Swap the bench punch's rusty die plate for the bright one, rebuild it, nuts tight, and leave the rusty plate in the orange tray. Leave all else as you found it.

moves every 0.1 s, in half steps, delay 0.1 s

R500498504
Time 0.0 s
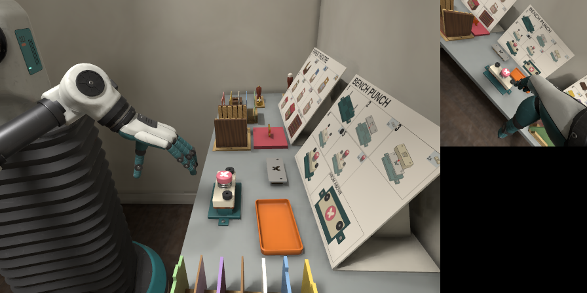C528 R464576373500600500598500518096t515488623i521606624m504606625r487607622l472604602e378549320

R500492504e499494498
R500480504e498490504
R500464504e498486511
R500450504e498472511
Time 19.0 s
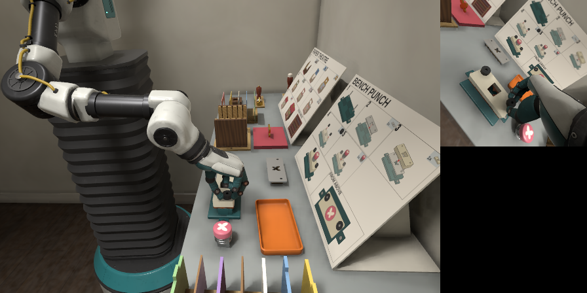C528 R496597376500600499593501537015t515533624i523564626m506562625r490543556l478542551e401532392

R499494501501422501500
R499494501501416501500
R499494501500414500500t501511497i499491497
R497494506501428499500t500504499i500496499m500498499
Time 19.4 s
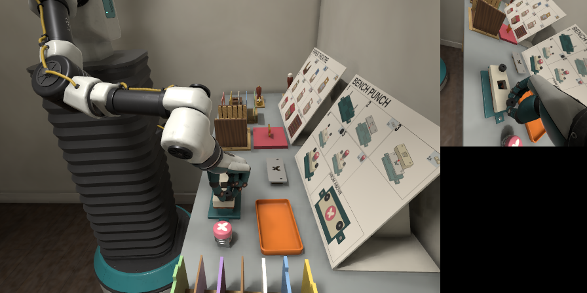C528 R497597375500600499559500581015t515533624i524564626m506562625r490543556l478542551e420530396

R497492506500454500500t500499500i500501500m500501500
R496494504499490501500t500498500i500504500m500504500
R494494503499518501500t500497499i500506500m500505500
R494494500499548501500i500504500
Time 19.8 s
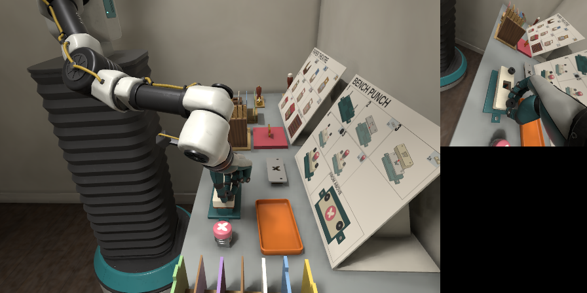C528 R497597376500600500547500588022t515529624i524567626m506565625r490543556l478542551e425529398

R496496501500572500500t500498500
R497496503500586500500m500501500r500500503l500498503
R497496506500586497500t500498501i500499500r500499504l500499503
R498496504500584497500m501501500r501497504l501498506
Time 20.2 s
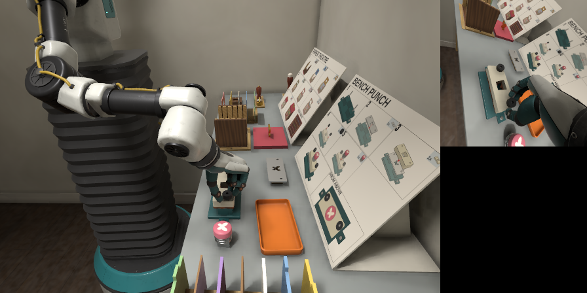C528 R496596376499600500585501553026t514527624i524569626m506567625r490542558l478541553e406531393

R498498504500580497500r500497504l501499504
R501496504499578499500r500498503l501499504
R501496504499578499500
R501496504499578499500t501500500r500500502l500500502
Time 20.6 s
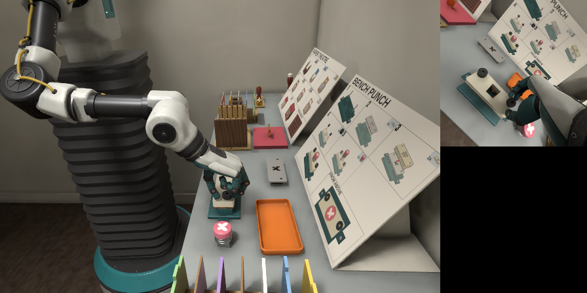C528 R496596376499600500600501502027t514526625i524568626m506568625r490539562l479539558e395535395

R501498504499584499500r500500502
R501498504499588499500
R501498504500596500500r500500502l500500501
R501498501499606501500
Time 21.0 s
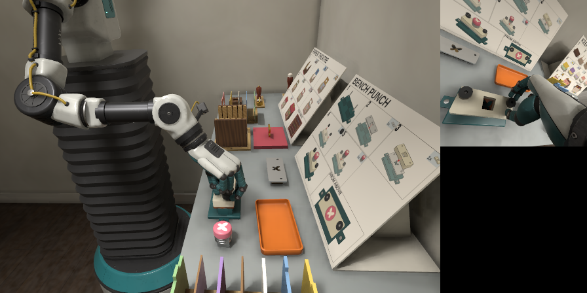C528 R496596376500600501584500445027t515526625i524568626m507568625r490539565l478540559e396545405

R503498503499616501500r500501501
R503498503499620501500r500501501
R503498503499620501500
R503498503499618501500
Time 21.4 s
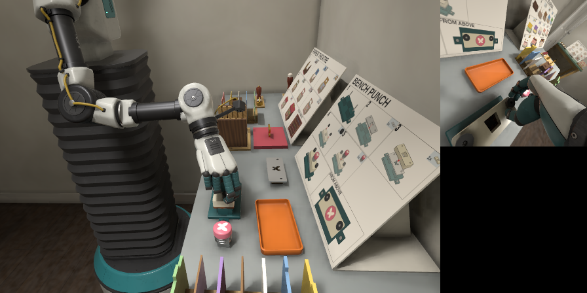C528 R496596376501600501519501402027t515526625i524568626m507568625r490540566l478540559e413551422

R501498504500618503500t500505500i500494500m500495500
R500496503500620503500
R500494503498596504500t500505500i500493500
R498494504498552504500t500501499i500498499m499500500
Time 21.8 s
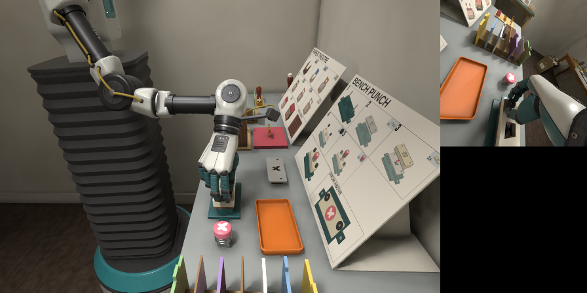C528 R497596376501600500446500416019t515530625i524563626m507564625r490540566l478540559e435544428

Rt501506498i499496498m500498499r500500499l501500499
Rt502512497i499494498m500495498r500500497l501500497
Rt502516495i498491497m500493497
R497496503500492500500r500500497
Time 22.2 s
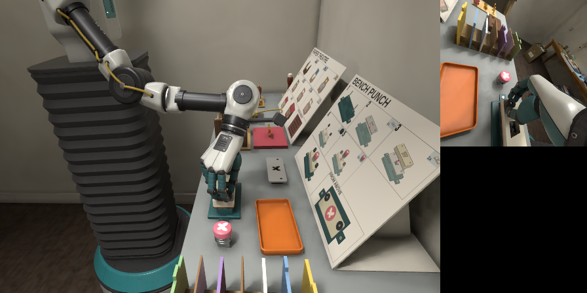C528 R497597376500600500440500420016t515531624i524563625m506562625r490540564l479540557e437543429

R497496503500454500500i498490497r500500497l500500498
R496496501501412499500t502512497i499491498m500495499l501500498
R496494501501386499500t502509498i499492498m500497499r500500497l501501498
R496496501500380500500t501511497i499491498m500496499r500500497l500501498
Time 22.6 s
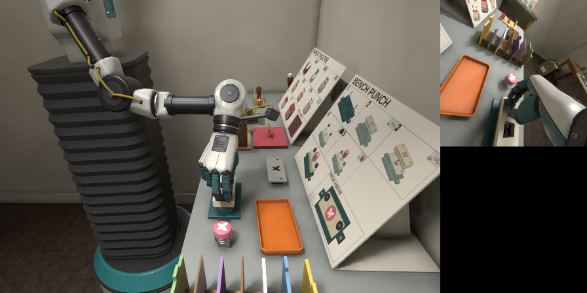C528 R496596376500600500485500401016t516531624i524563626m506562625r490540561l479540555e423550426

R499496501500380500500t501513496i498491497m500496498l500500498
R499496501500380500500t500515495i498490497m500495498r500501497l500500498
R499496501501380499500l500501498
R497496503501382499500
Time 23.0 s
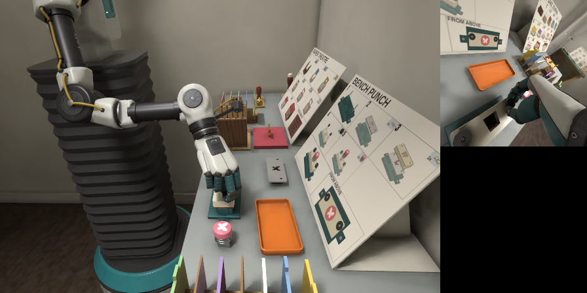C528 R496596376499600500554500416016t516532624i524563626m506562624r490540558l479540553e407551418

R497496503501392499500t501514496r500501499l500501499
R497496503501400499500
R499496501501408499500
R499496501503416500500r499501499
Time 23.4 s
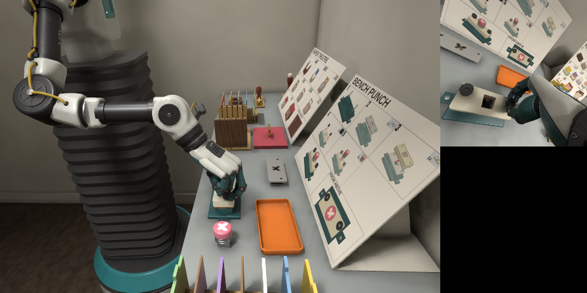C528 R496596376500600499598500481016t515533624i524563626m506563625r490541557l478542551e394539398

R499496501503422500500
R499496501503424500500
R499496501501422501500
R499496501501422501500
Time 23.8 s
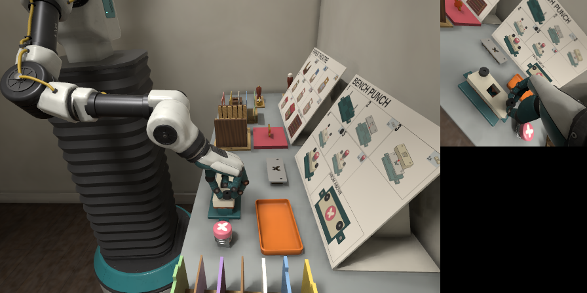C528 R496596376500600499594501533016t515532624i524563626m506563625r490542556l478542551e400532392

R499496501501422501500t502512496r500501500
R499496501503418500500t502508497i499491497m500496498
R499496501501414501500
R497496503500424500500t501505499i499496499m500498499
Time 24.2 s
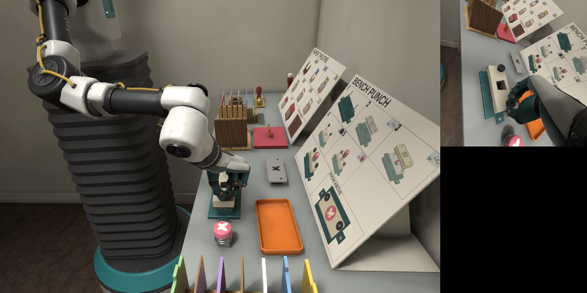C528 R497596375500600500563500578016t515532624i524563626m506562624r490543556l478542551e418530396

R496494504500446500500t500501500i499500500m500500501r500499500
R496494504500480500500t499499500i500503500m500503500
R494496503499510501500t499497500i500505500m500505500
R496496501499540501500t500497500m500505500
